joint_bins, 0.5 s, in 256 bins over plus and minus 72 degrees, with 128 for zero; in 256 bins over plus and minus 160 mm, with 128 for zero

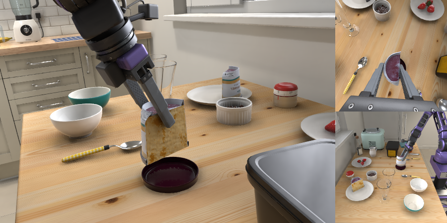R joints -98 -46 -83 145 -83 41 -123, 391 18 112, 43 12 -90, 27 -96 0, 42. Torso joints 62. Camera 224 -433 293, 36 87 -34, 91 -40 -7

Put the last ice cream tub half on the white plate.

124 128 128 124 131 129 123 114 128
